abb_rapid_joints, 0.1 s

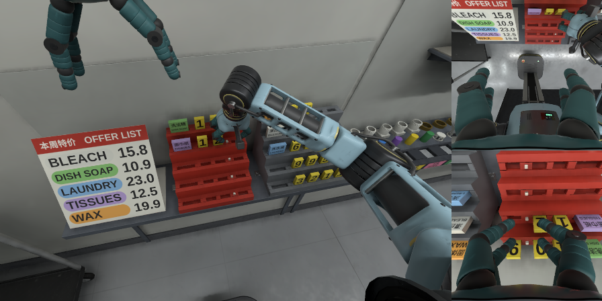R joints 61 29 -56 100 -133 98 144, 556 -113 1031, 40 0 -92, 0 100 0, 35, tips 19 -26 131, 19 25 131, -19 26 131, -19 -27 131. L joints 153 15 -123 78 -31 98 -41, 418 70 1319, 0 0 -100, 0 -100 0, 112, tips 19 66 131, 19 -66 131, -19 -66 131, -19 66 131. Torso joints 752. Base. Head -11 49. Camera 131 -15 1450, 65 -13 -75, -20 -98 0
T_ROB_R: MoveAbsJ [61.0,28.9,-55.9,100.4,-133.3,98.5,144.3], vmax, fine, tool0;
T_ROB_R: g_MoveTo 35.0;
T_ROB_R: Set_thumb [18.6,-25.8,131.1];
T_ROB_R: Set_index [18.6,25.5,131.0];
T_ROB_R: Set_middle [-18.6,26.4,131.3];
T_ROB_R: Set_ring [-18.6,-26.7,131.4];
T_ROB_L: MoveAbsJ [153.2,14.7,-122.5,77.6,-30.5,97.7,-41.4], vmax, fine, tool0;
T_ROB_L: g_MoveTo 111.7;
T_ROB_L: Set_thumb [18.6,66.1,131.0];
T_ROB_L: Set_index [18.6,-66.1,131.0];
T_ROB_L: Set_middle [-18.6,-66.1,131.0];
T_ROB_L: Set_ring [-18.6,66.1,131.0];
Set_torso [752.4];
Set_base [0.0,0.0,0.0];
Set_head [-11.5,48.6];

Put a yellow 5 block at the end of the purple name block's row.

T_ROB_R: MoveAbsJ [58.9,40.1,-52.2,104.4,-128.2,95.8,138.7], vmax, fine, tool0;
T_ROB_R: g_MoveTo 34.8;
T_ROB_R: Set_thumb [18.6,-25.3,131.4];
T_ROB_R: Set_index [18.6,25.9,131.5];
T_ROB_R: Set_middle [-18.6,26.6,131.3];
T_ROB_R: Set_ring [-18.6,-27.4,131.4];
T_ROB_L: MoveAbsJ [153.2,14.7,-122.5,77.7,-30.6,97.6,-41.4], vmax, fine, tool0;
Set_base [0.0,-0.2,0.0];
Set_head [-11.5,48.5];
